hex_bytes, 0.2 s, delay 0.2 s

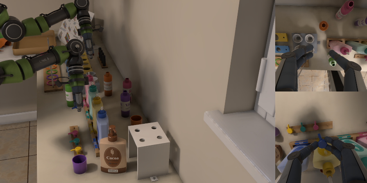R -241 669 1180, -2 100 6, -24 -6 97, 13, tips 0 -14 145, 12 16 147, -12 15 146. L -235 571 1545, 10 99 3, 21 1 -98, 41, tips 0 30 146, 12 -29 147, -12 -29 147. Base. Camera 812, 0 45 89, 100 0 0

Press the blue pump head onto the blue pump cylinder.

72967566E7DC8236F2FFF8008008008008008008008008007FF8047FE800800800ABA800800800800800800800800800800800800
